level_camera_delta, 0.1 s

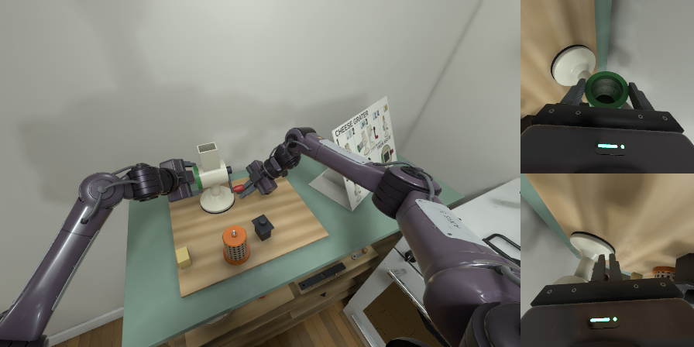R -64 534 497, -72 68 -13, 49 37 -79, 7. L -209 455 489, 24 62 75, -27 -70 66, 78. Base. Camera 597, 0 66 75, 100 0 0

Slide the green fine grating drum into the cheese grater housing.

R509454472492490508501 L501500500500500500497 B500500500
